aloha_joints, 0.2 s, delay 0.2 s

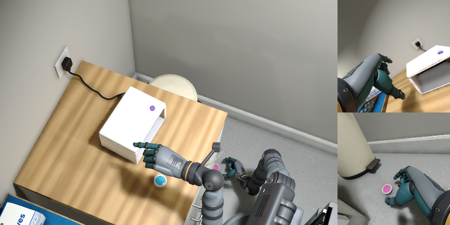R joints 16 46 -102 66 149 68 43, 297 -390 52, 74 6 -67, 8 -100 0, 43, tips 15 8 125, 15 87 125, 6 44 75, -10 41 66, -22 39 60. L joints 145 -3 -57 33 52 -84 29, 490 15 985, 68 -3 -73, -73 5 -68, 71, tips 15 12 123, 15 -105 124, 6 -44 74, -10 -40 66, -21 -39 60. Torso joints 173. Camera 228 535 2461, 16 -41 -90, -93 -38 1
[2.527, -0.045, -0.998, 0.574, 0.900, -1.461, 0.499, 0.74, 0.015, 0.012, 0.123, 0.015, -0.105, 0.124, 0.006, -0.044, 0.074, -0.010, -0.040, 0.066, -0.021, -0.039, 0.060, 0.278, 0.802, -1.777, 1.156, 2.594, 1.195, 0.746, 0.44, 0.015, 0.008, 0.125, 0.015, 0.087, 0.125, 0.006, 0.044, 0.075, -0.010, 0.041, 0.066, -0.022, 0.039, 0.060, 0.173]

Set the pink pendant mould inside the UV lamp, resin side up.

[2.529, -0.049, -0.998, 0.566, 0.900, -1.459, 0.496, 0.75, 0.015, 0.012, 0.123, 0.015, -0.105, 0.124, 0.006, -0.044, 0.074, -0.010, -0.040, 0.065, -0.021, -0.039, 0.059, 0.240, 0.634, -1.670, 0.823, 2.530, 1.022, 0.785, 0.44, 0.015, 0.008, 0.125, 0.015, 0.086, 0.125, 0.006, 0.044, 0.075, -0.010, 0.041, 0.066, -0.021, 0.039, 0.060, 0.173]
